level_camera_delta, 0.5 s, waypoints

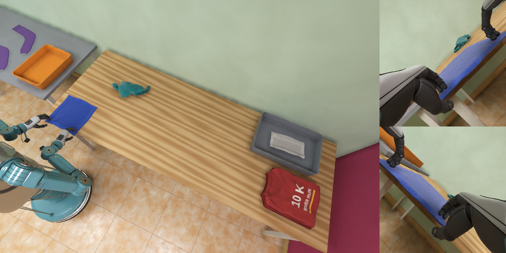R -729 1290 538, 13 88 45, 25 -47 85, 32, tips 15 23 124, 21 69 126, 4 70 125. L -927 1291 626, 24 88 40, -45 47 -76, 32, tips 15 -23 124, 21 -69 126, 4 -71 126. Base. Camera 1296, 7 90 44, 100 -8 0

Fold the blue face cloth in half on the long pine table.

R502498506504500499483t500506500i500488500m500491500 L504498506503500498483t500493500i500511499m500510499 B500499500
